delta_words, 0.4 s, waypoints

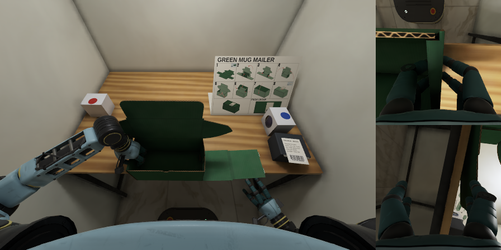R 274 649 140, -44 18 88, -21 -97 10, 112, tips 19 -66 131, 19 66 131, -19 66 131, -19 -66 131. L -210 547 216, 6 100 1, -100 6 0, 2, tips 18 11 129, 19 -7 130, -19 -7 130, -19 11 130. Base. Head 0 54. Camera 1387, 0 81 58, 100 0 0

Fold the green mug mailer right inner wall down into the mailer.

R right 7 up 63 away 4 tipnear 3 ccw 11 tipright 16t500500500i500501499m500501499r500499499 L down 8 near 1 tipaway 0 close 2t500471482i500542462m500541463r500457464 B500500500 E501500
